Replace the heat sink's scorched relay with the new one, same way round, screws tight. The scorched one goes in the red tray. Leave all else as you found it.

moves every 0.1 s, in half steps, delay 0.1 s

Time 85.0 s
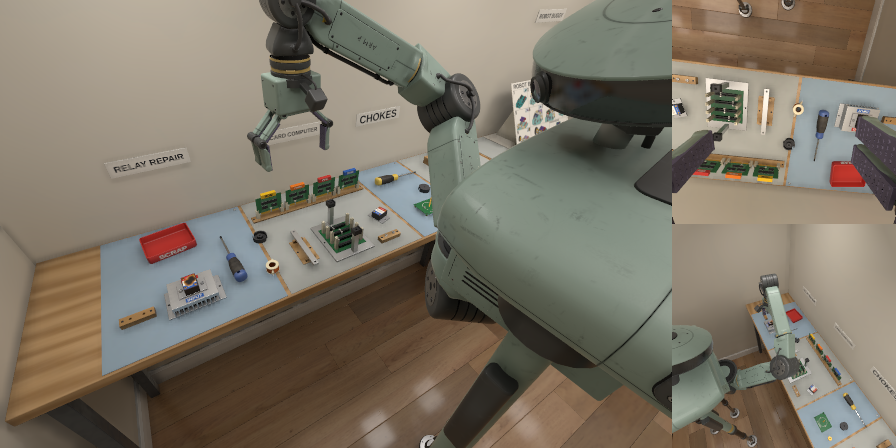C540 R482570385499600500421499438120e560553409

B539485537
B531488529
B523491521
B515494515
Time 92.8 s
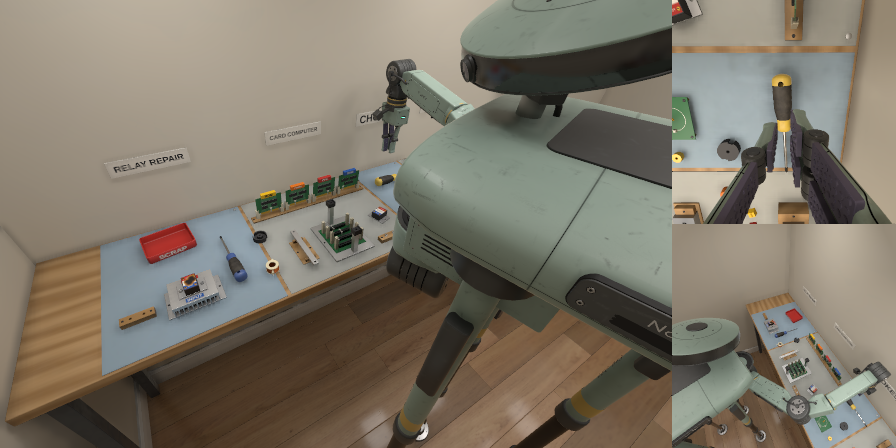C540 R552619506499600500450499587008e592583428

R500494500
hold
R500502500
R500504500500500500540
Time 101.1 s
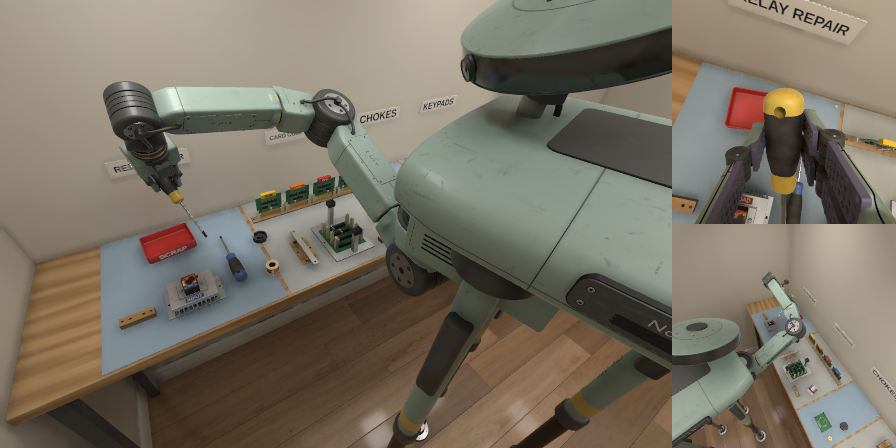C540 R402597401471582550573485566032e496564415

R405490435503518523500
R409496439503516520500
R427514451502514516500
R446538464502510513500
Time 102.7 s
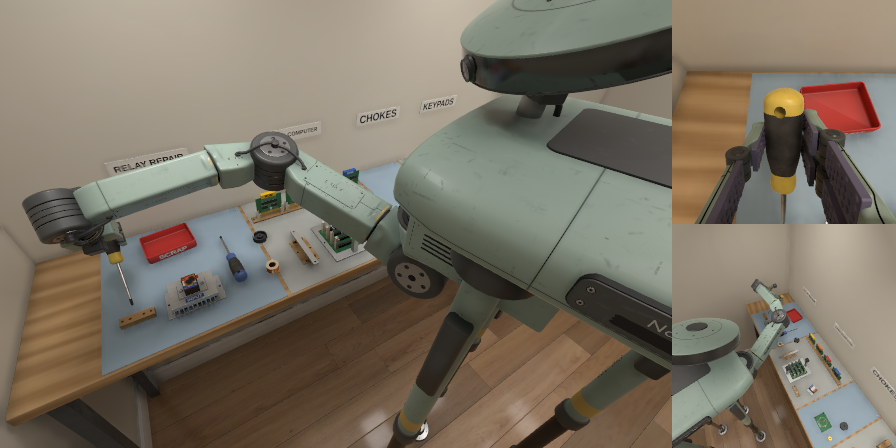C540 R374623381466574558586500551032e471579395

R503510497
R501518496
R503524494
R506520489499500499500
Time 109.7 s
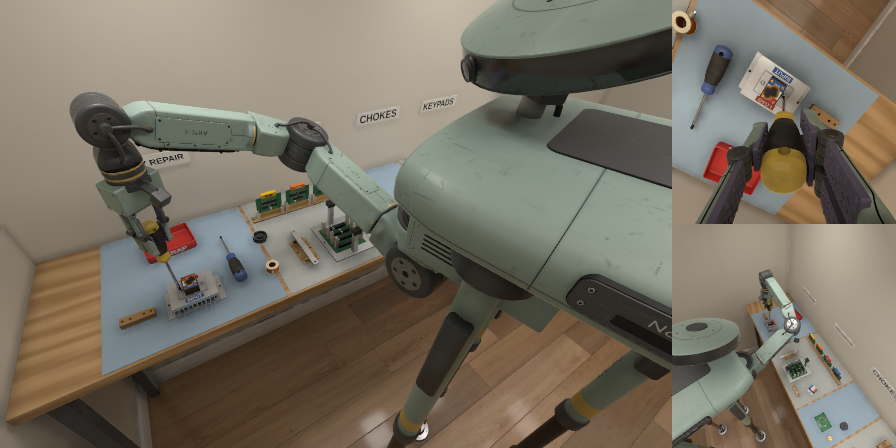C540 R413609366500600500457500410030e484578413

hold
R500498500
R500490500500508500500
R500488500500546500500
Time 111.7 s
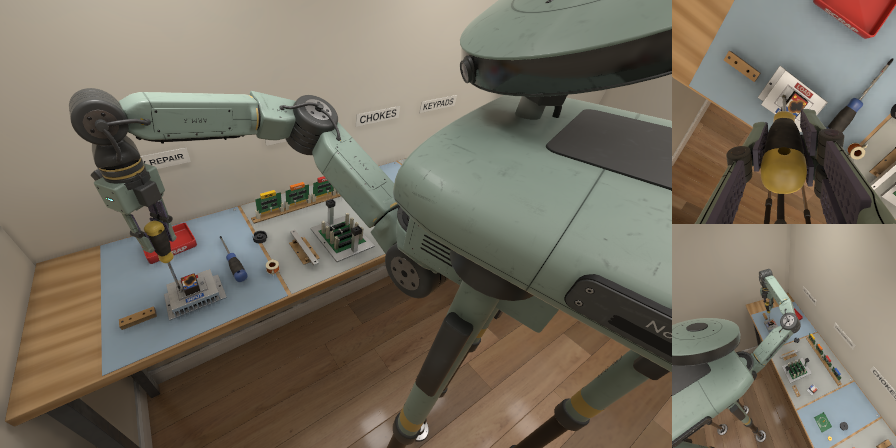C540 R413607366500600500550500587030e490565410

R500502500500612500500e496508501
R500500500500612500500e497510503
R499502501500612500500e499504501
R500500500500614500500e500500500
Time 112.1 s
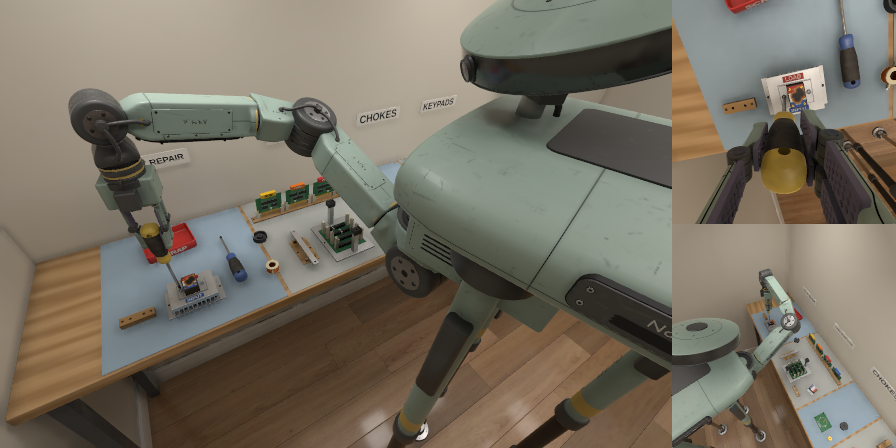C540 R413607366500600500598500519030e489567411

R500500500499604501500
R500506500500566500500
R500510500500514500500
R500508500500456500500
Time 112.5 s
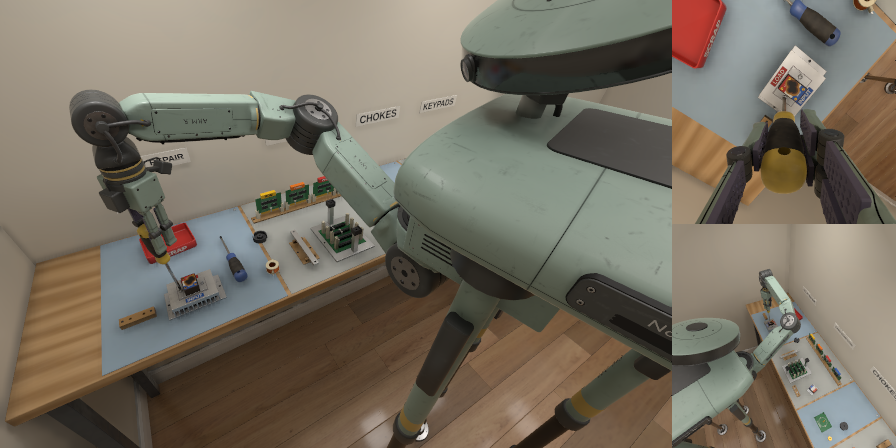C540 R413608366500600500592500461030e490565410

R499504501500410500500
R500502500500392500500
R500502500503386500500
R500502500501388501500
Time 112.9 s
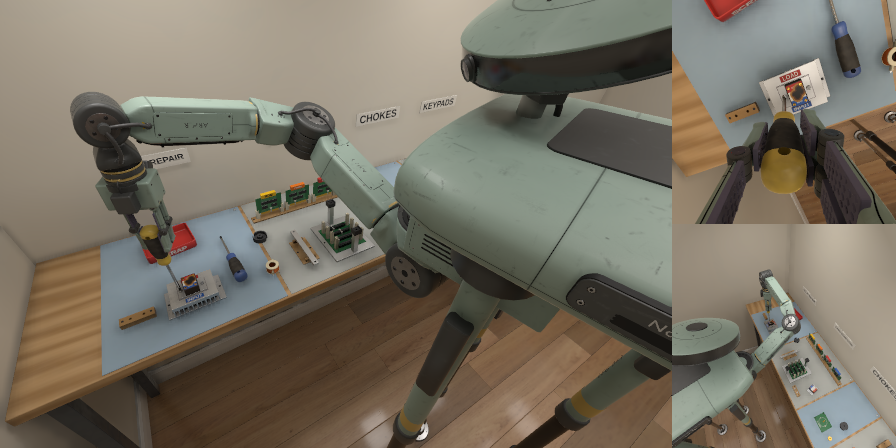C540 R413609366500600500597500524030e488569412

R499502501500386500500
R499502501500386500500
R500502500500388500500
R500502500501388501500
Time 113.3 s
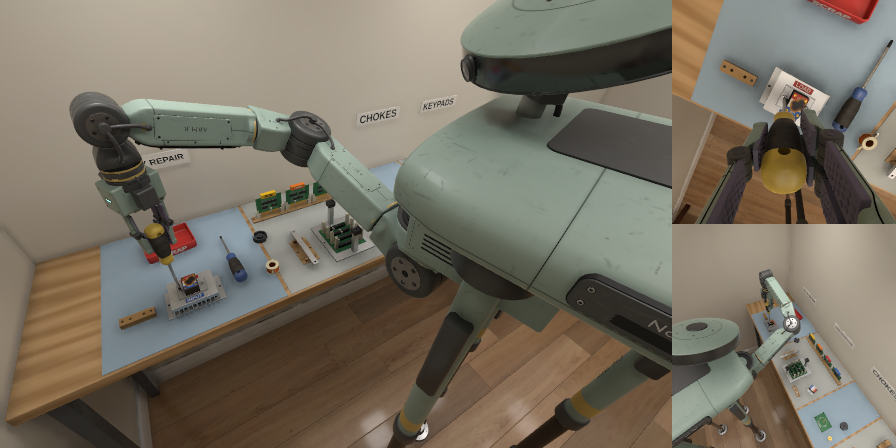C540 R413608366500600499545501590030e486574412

R500502500501386501500e497510503
R500502500501386501500e504494501
R499502501500390500500
R499502501500388500500
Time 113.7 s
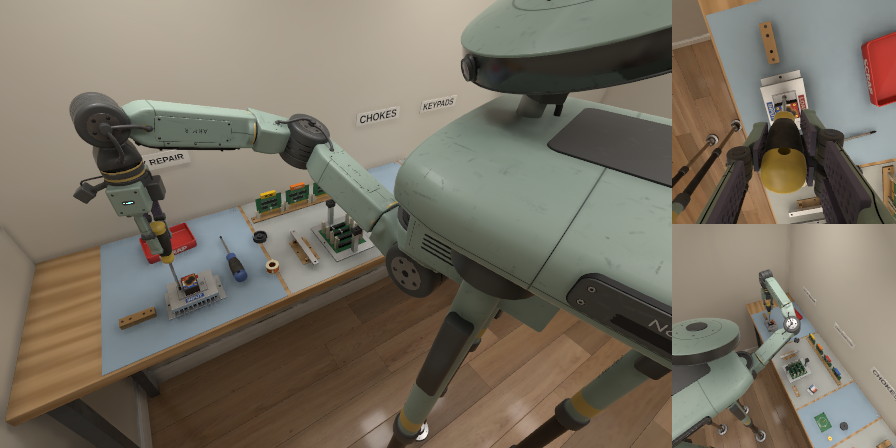C540 R413608366500600500460500592030e485576413

R499502501501390501500e504494501
R500502500501390501500
R500502500501388501500
R499502501500386500500e503496500
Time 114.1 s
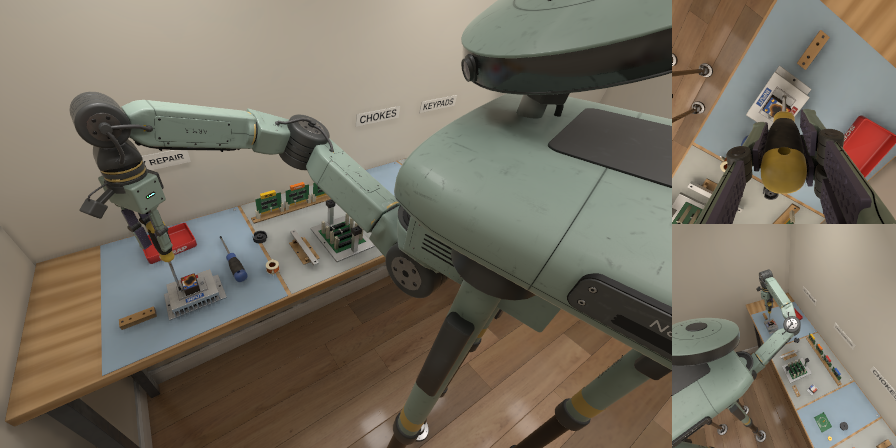C540 R413608366500600500405500531030e485576413

R499502501500388500500
R499502501501388501500e500506503
R499502501501388501500e504492501
R499502501500390500500
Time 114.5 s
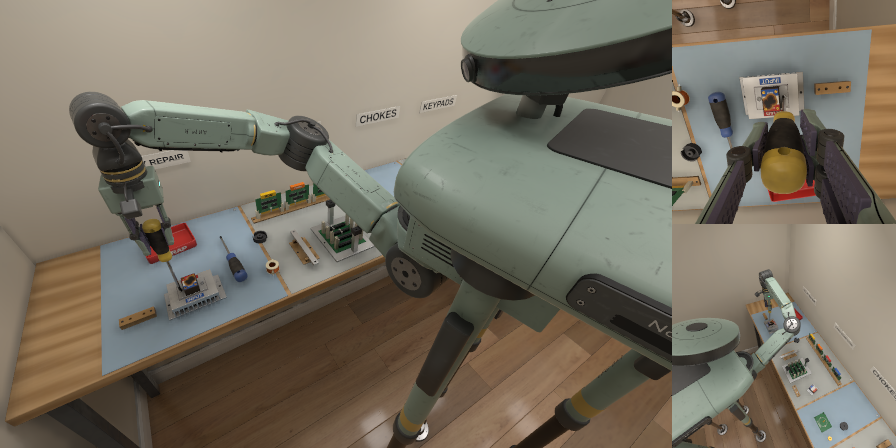C540 R413608366500600500415500448030e485577413

R500502500500396500500
R499502499501432501500
hold
hold
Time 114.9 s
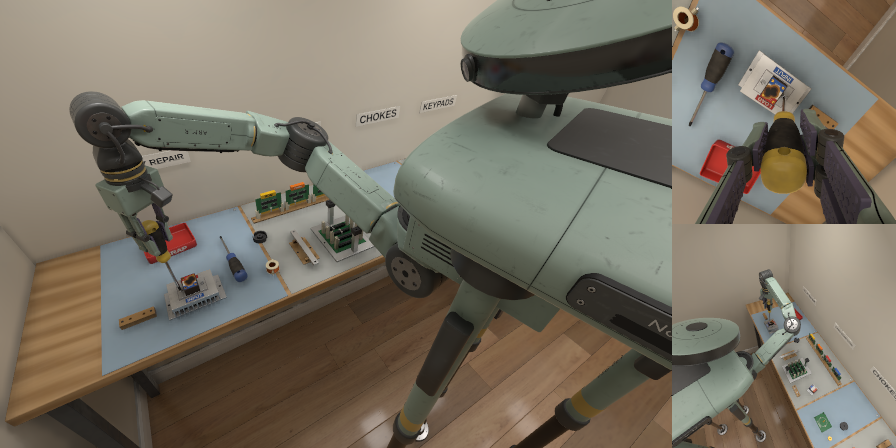C540 R413608366500600500459500409030e485578413

R499502501500500500500
hold
hold
R500496500
R500488500501510501500
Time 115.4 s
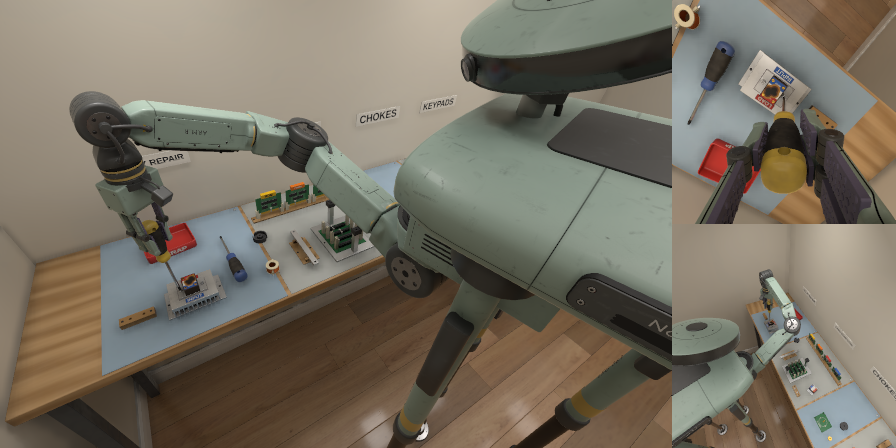C540 R413608366500600500460500408030e484578413

R500488500501548501500
R501494499500590500500
R500498500500610500500
R500498500499612501500
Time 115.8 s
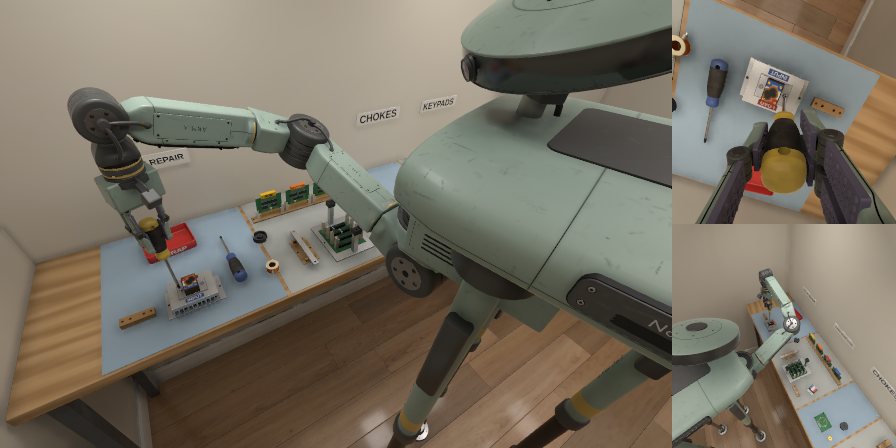C540 R413607366500600500430500428030e485575412

R501498499499612501500
R500500500500610500500
R500500500500612500500e514466491
R500500500499612501500
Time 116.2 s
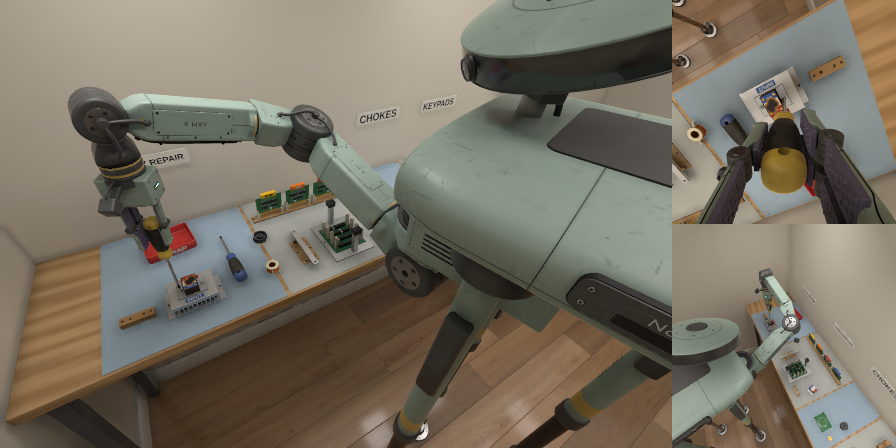C540 R413607366500600500400500506030e487570411

R500498500500612503500e506490500
R500500500500614500500
R500502500500612500500e499500499
R500498500500612500500e497506500
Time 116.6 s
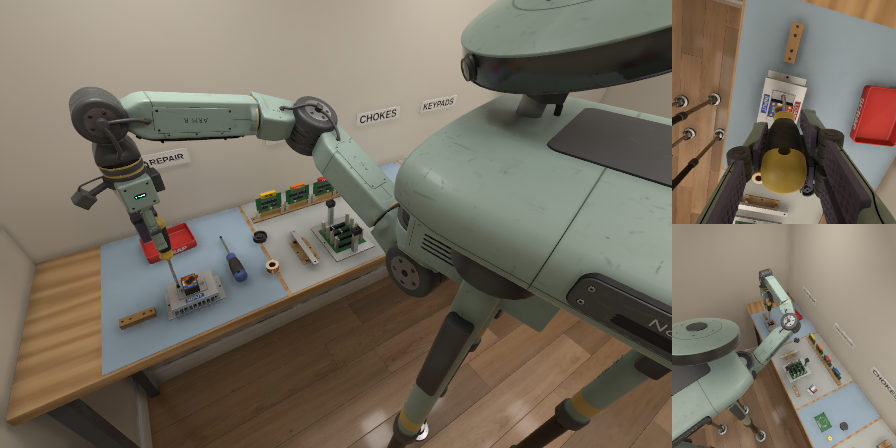C540 R413607366500600500439500579030e489566411

R501500499500612500500
R500500500500612500500e500502500
R500498500501612501500
R500500500499614501500e497506503
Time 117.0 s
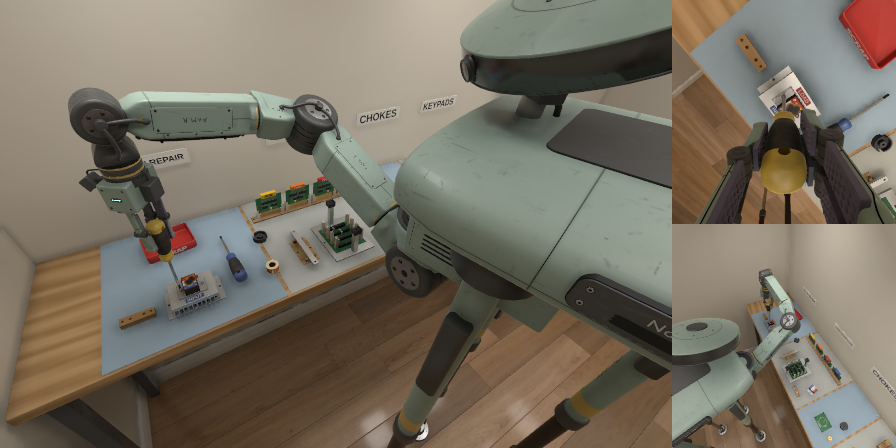C540 R413607366500600500519500598030e489566410

R500500500499614501500
R500502500500612500500e499504501
R500500500500612500500e496504499
R499500499500614500500e500498497
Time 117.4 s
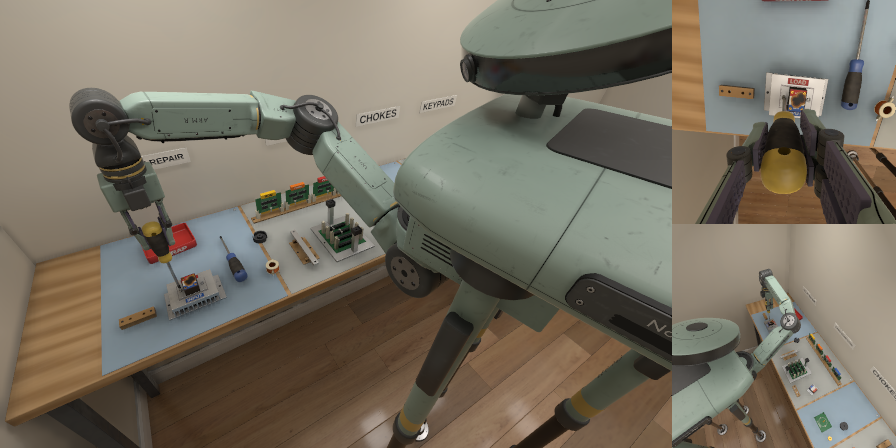C540 R413607366499600500587500550030e489566411

R499498501500612500500e500500500
R500500500500606500500
R500508500500562500500
R500510500500514500500
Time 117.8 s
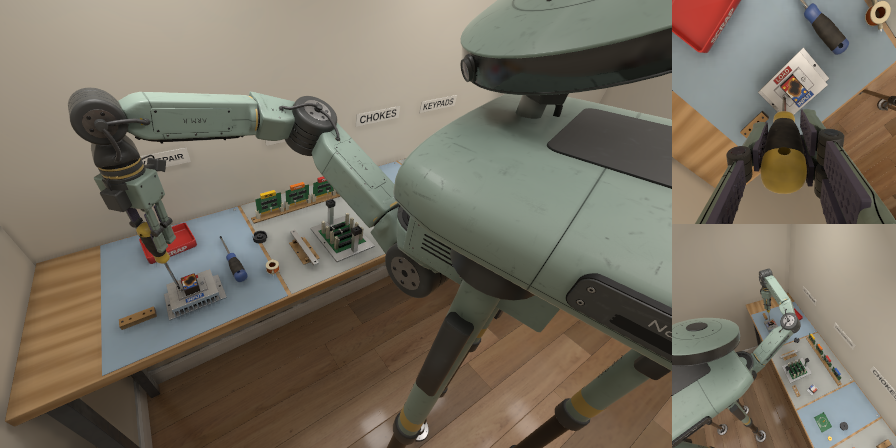C540 R413607366500600500595500468030e489565410

R500508500500456500500
R500504500500410500500
R500502500500392500500e489532509
R500502500500388500500
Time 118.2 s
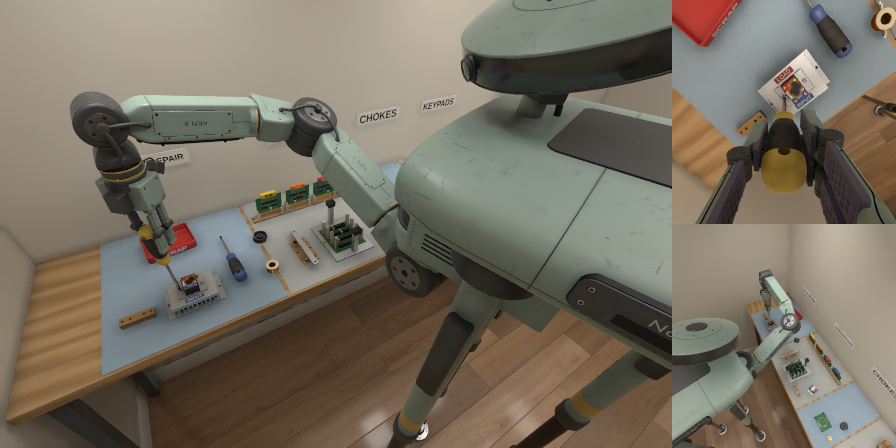C540 R413608366500600500600500493030e489567411

R500502500500388500500e493516504
R500502500500386500500
R500502500500386500500
R500502500500388500500
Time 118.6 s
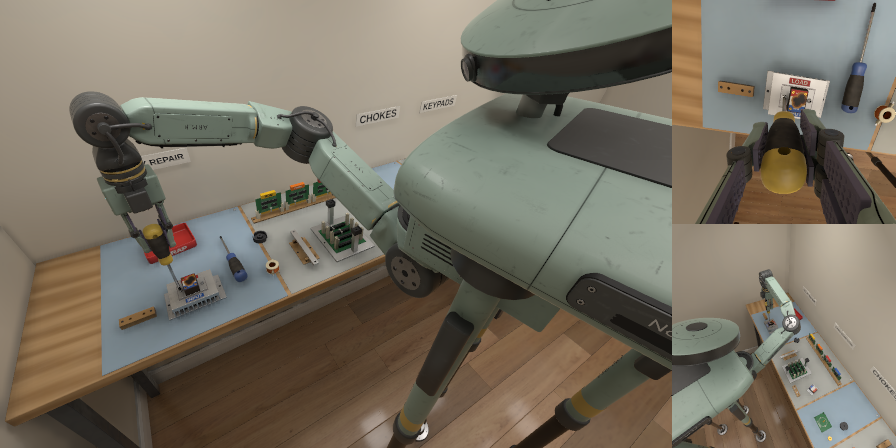C540 R413608366500600500570500571030e487572412

R500502500500390500500
R500502500501386501500
R499502501501390501500e500500500
R499502501500386500500
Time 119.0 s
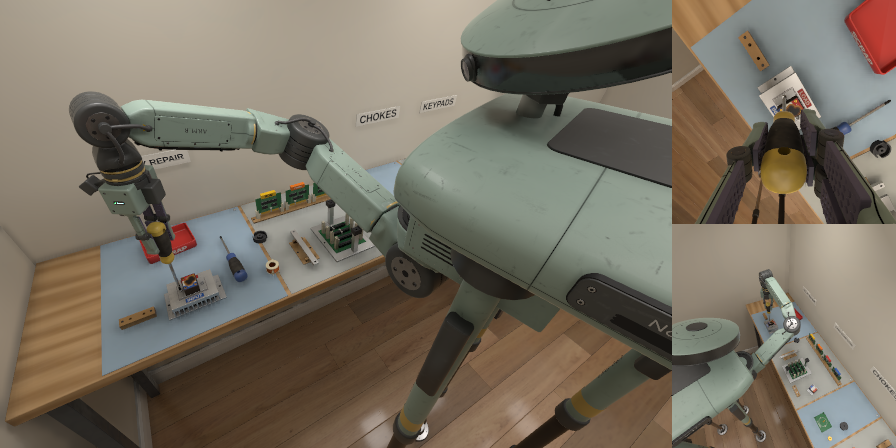C540 R413608366500600500493500600030e485577413

R499502501500388500500e500506503
R500502500501388501500e504492501
R500502500501388501500
R499502501500388500500
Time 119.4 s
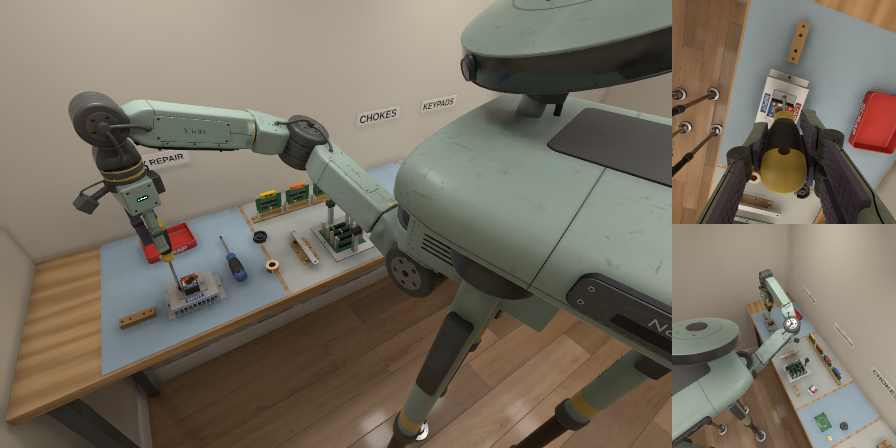C540 R413608366500600500419500559030e485576412

R499502501500388500500e503494500
R499502501500390500500
R500502500501390501500e499506501
R499502501500386500500e504496501
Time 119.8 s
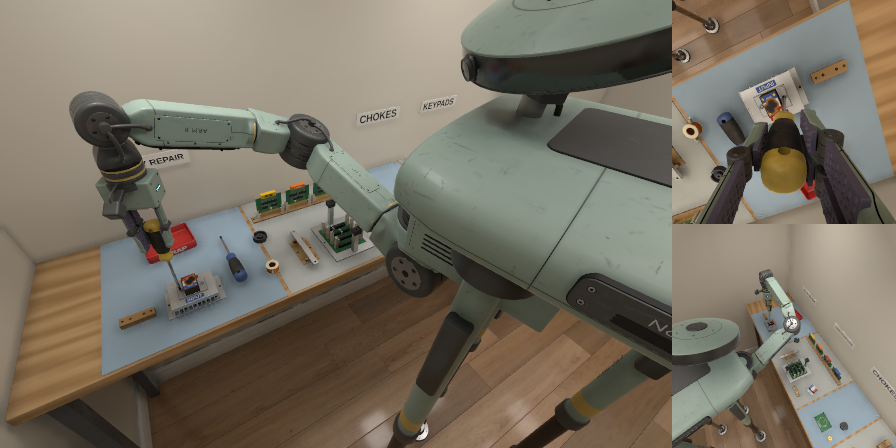C540 R413608366500600500402500479030e485576413

R499502501500386500500
R500502500500394500500
R499502499501434501500
R500502500500478500500
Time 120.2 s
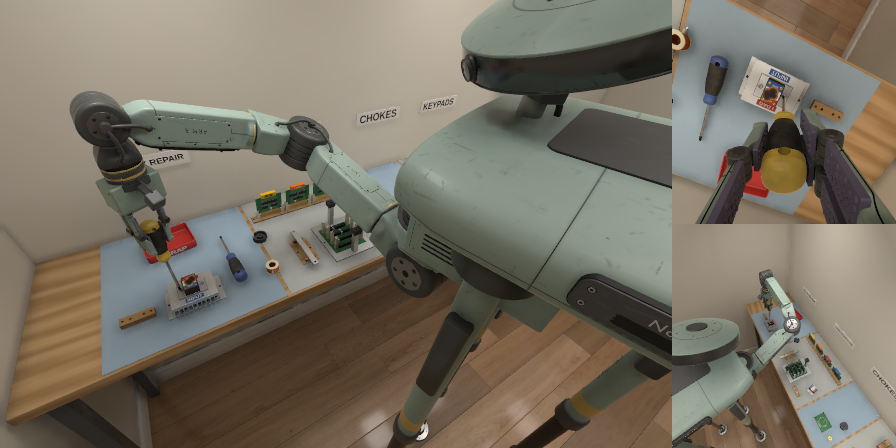C540 R413608366500600500450500413030e485577413

hold
hold
R500496500
R500488500500508500500
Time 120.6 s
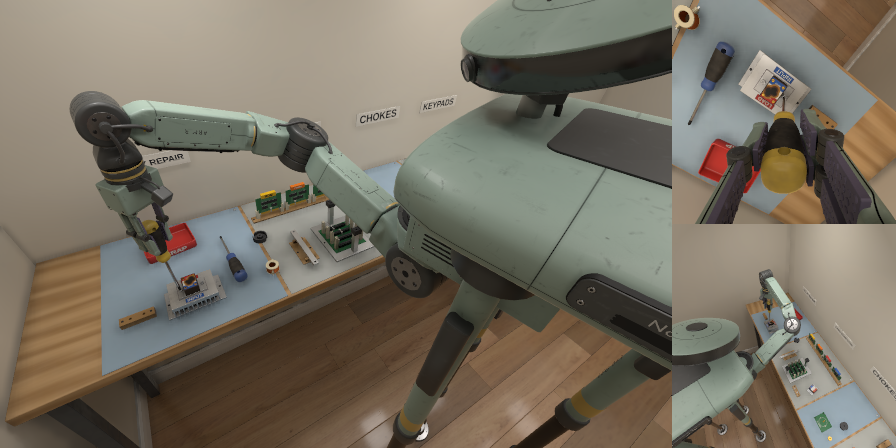C540 R413608366500600500459500409030e484578413

R500488500501548501500
R500494500501590501500
R500498500500610500500
R500498500499612501500
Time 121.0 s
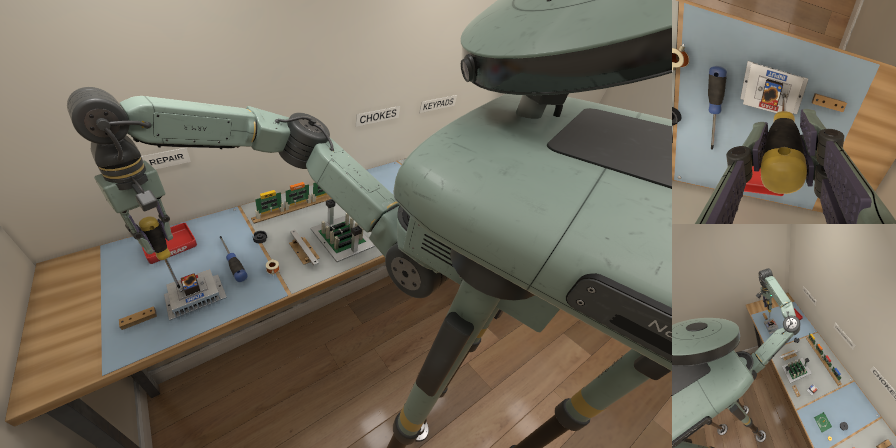C540 R413607366500600501423500436030e485575412

R500498500499612501500e514470497
R500500500499612501500
R500500500499614501500
R500500500500614500500
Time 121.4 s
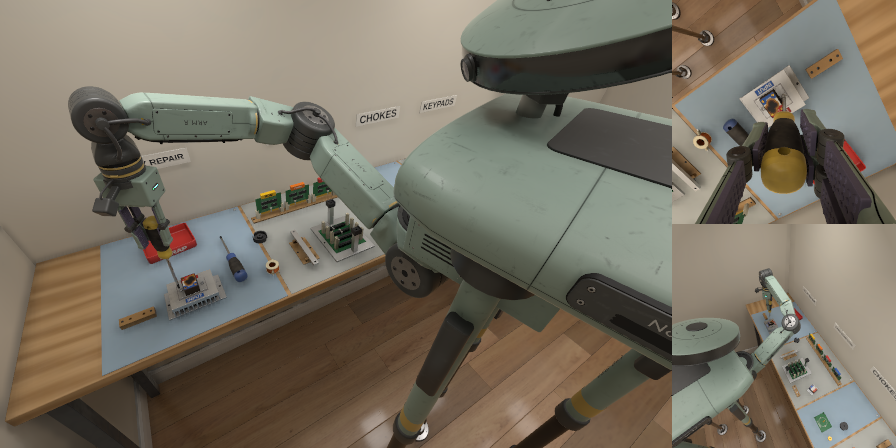C540 R413607366499600500401499516030e488569411

R500498500500614500500e504488496
R500500497500612500500e501498499
R500500500500612500500e500500500
R500500500500614500500e500502500
